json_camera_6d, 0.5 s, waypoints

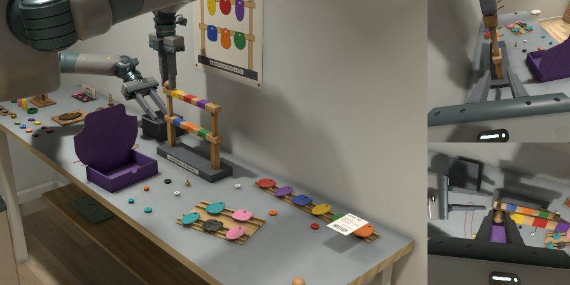R -150 -196 1895, 2 92 40, 69 27 -67, 28. L -186 -96 1990, 57 71 -41, -76 27 -59, 42. Base. Camera 826, -2 -92 -40
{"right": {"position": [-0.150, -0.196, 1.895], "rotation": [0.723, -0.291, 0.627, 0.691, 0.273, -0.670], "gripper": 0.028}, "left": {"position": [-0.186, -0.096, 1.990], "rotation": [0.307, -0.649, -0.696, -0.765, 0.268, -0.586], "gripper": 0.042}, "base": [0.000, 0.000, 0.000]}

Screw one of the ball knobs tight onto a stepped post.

{"right": {"position": [-0.150, -0.196, 1.894], "rotation": [0.962, -0.130, 0.240, 0.272, 0.378, -0.885], "gripper": 0.018}, "left": {"position": [-0.186, -0.096, 1.990], "rotation": [0.307, -0.649, -0.696, -0.765, 0.267, -0.587], "gripper": 0.042}, "base": [0.000, 0.000, 0.000]}
